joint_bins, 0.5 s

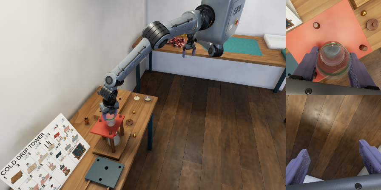R joints -6 -11 38 107 -38 -97 34, 329 -380 910, 0 0 -100, 58 82 0, 94. L joints -22 98 -38 70 -19 30 -112, 269 749 990, 23 -8 -97, -34 -94 0, 56. Torso joints 606. Base. Camera -370 1240 1763, 49 -61 -62, -79 -62 -1

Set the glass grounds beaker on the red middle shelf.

128 128 128 128 128 128 128 255 123 118 143 121 116 124 116 121 128 128 128 128
